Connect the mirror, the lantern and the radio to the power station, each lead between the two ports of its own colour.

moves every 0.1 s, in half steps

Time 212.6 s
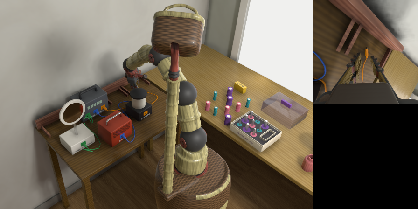C541 R474848701511590543523456587027e509722598

R499508504
hold
R500496500
hold
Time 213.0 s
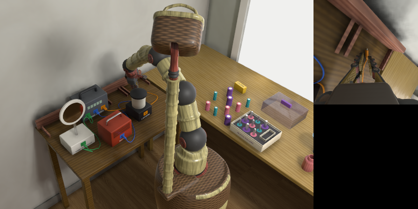C541 R474849701511590543523456587014e508723599

hold
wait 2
R504494497
R504492497
hold
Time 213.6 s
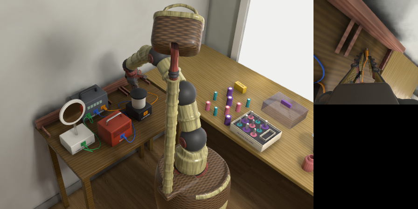C541 R474849701511590543523456587014e508723599

hold
hold
R500502502
R498506502
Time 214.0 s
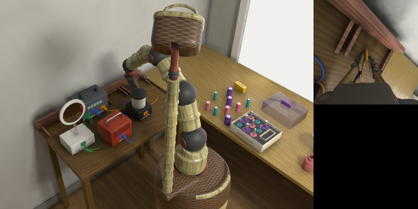C541 R474849702511590543523456587014e508723599

R500506502
hold
hold
hold
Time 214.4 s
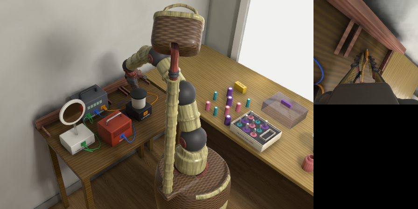C541 R473850702511590543523456587014e508724599

hold
hold
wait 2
R503498504
R505498507
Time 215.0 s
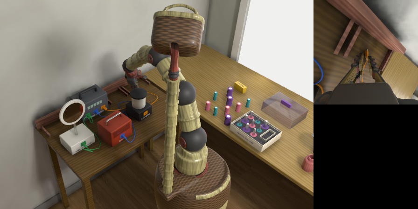C541 R474850702511590543523456587014e508724599

R506498509
R503500508
R503500506
R503502504498500500500
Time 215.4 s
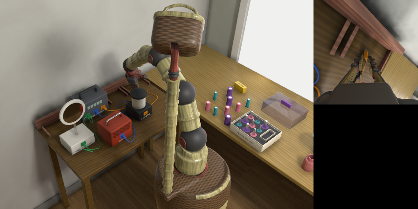C541 R474850704511590543523456587014e508725601

R503502504492500501500
R503500504484500503500
R502500502
R502498500494500503500
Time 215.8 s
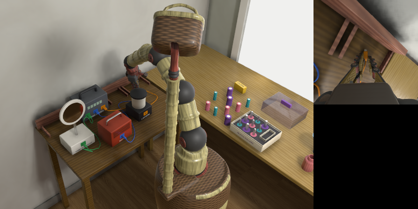C541 R474851705510593536524463590014e508726604

R502498498
hold
hold
R502498500486500502500
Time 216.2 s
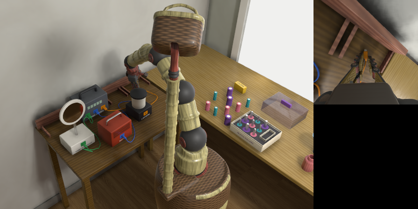C541 R474851705509593535524464590014e509726604

R502498502471500507500
R501498506465500510500
R501498506467498510500
R500496502479498506500
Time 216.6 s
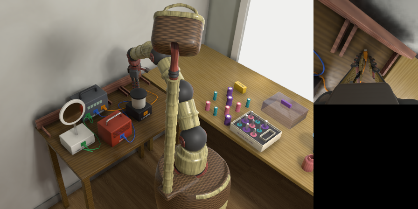C541 R475851706504599513525486596014e510731611

hold
hold
R502494498502500502496
hold
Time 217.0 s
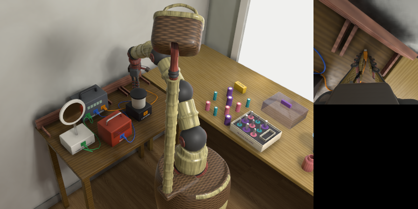C541 R475851706503599512525488596014e511732613

R500496498500500500496
hold
hold
R502496500
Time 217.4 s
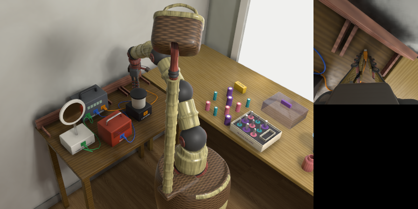C541 R474851706503599512525488596013e511732613

hold
hold
R500496498498500500500
R500500500489500504500
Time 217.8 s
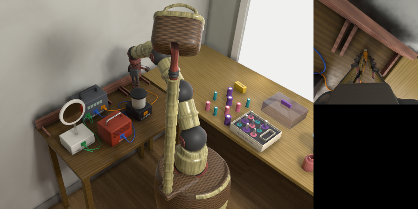C541 R474851706503599511525489596013e511732613

R502504502477500506494
R502508502481500506494
R502506500490500502493
hold
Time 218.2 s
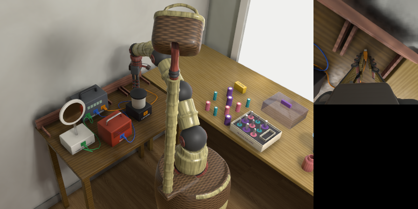C541 R475851707500600500525500597013e511737618

hold
hold
hold
R502506498500500500510
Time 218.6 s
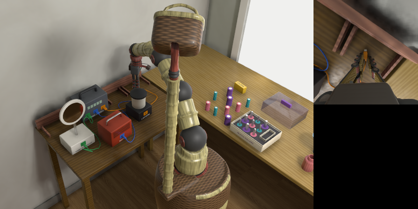C541 R475851707500600500525500597012e511738618

hold
hold
hold
R501502496
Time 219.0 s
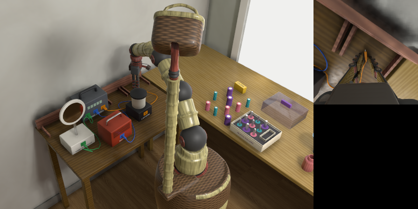C541 R475852707500600500525500597021e511738618

R501502494500500500490
R501502494500500500490
R501502496500500500490
hold
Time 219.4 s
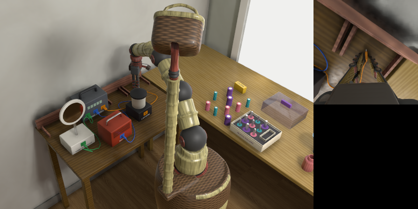C541 R475852707500600500525500597019e511738618

hold
R501502496500500500483
hold
hold
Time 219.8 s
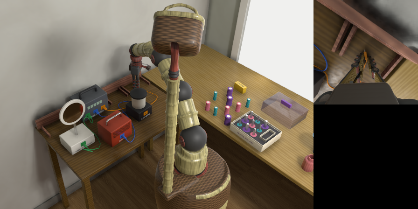C541 R475852707500600500525500597011e511738618

hold
hold
hold
hold
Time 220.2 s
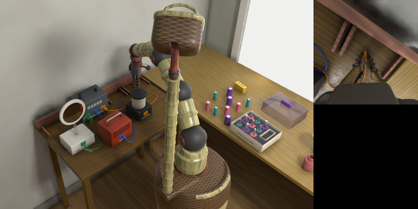C541 R475852707500600500525500597007e511738618

hold
hold
hold
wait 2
R501496494
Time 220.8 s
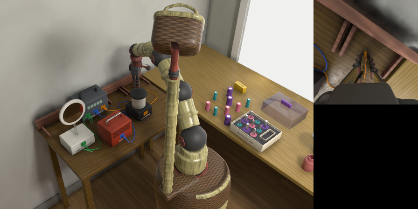C541 R475852707500600500525500597006e511738618

R501492494500500500517
hold
hold
hold
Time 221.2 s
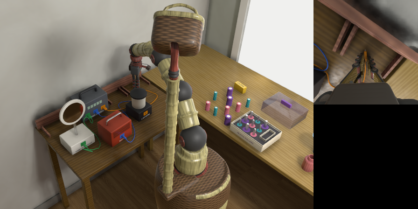C541 R475852706500600500525500597010e511737618

hold
hold
hold
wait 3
R500494498
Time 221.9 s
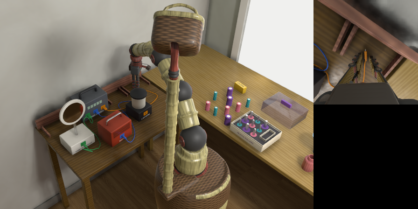C541 R475852707500600500525500597024e511737618

hold
hold
hold
R499484494512500498500
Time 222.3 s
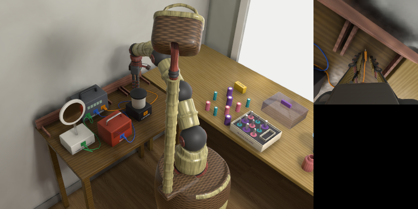C541 R475851707500600500525499597024e511737618

R500472490525502493500
R498466486533500492500
R499474486533500490500
R498484490531500490500
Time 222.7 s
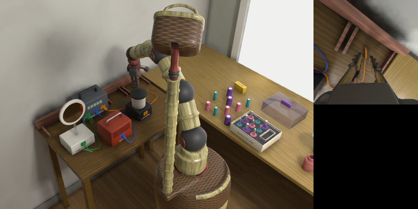C541 R474846704506597522525477594024e511727608

R499492492531500490500
R501496492531500492500
R500496490529500493500
R499496492520500496500
